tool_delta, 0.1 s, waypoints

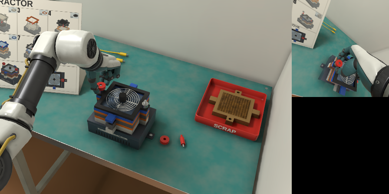R -98 590 670, 1 100 -1, 41 0 91, 29, tips 15 24 124, 24 68 126, 7 69 126, -10 40 63, -21 39 57. Base. Camera 733, 4 69 73, 100 -6 0

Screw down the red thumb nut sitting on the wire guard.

R500500500499501440487t501505500i500492500m500494500r500500503l500500503 B500500500
